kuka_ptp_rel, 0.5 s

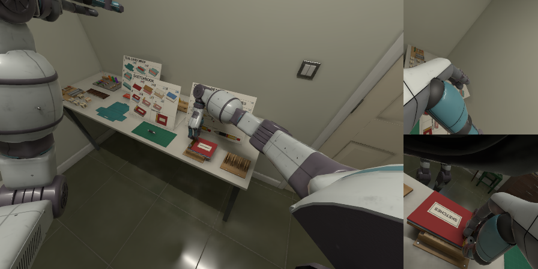R joints 59 27 -45 56 84 -104 -109, 706 -243 80, 0 -1 -100, -63 78 -1, 15, tips 22 39 153, 34 74 155, 9 75 155. L joints 63 13 -18 118 26 -89 98, 717 19 691, 47 -83 -30, -86 -51 4, 119, tips 21 14 152, 30 -130 154, 6 -130 154. Torso joints 568. Base. Head -22 46. Camera 103 -29 749, 64 -26 -72, -38 -93 0

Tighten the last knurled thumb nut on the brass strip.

R: PTP_REL {A1 -13.68, A2 7.88, A3 9.79, A4 20.74, A5 -6.89, A6 26.55, A7 47.98}
R: GRIP(0.0)
R: SET_thumb({thumb_x 2.0, thumb_y 16.3, thumb_z -5.3})
R: SET_index({index_x -1.2, index_y -8.6, index_z -3.1})
R: SET_middle({middle_x 0.0, middle_y -8.1, middle_z -3.9})
L: PTP_REL {A1 -0.05, A2 0.09, A3 0.14, A4 -0.06, A5 0.13, A6 0.10, A7 -0.08}
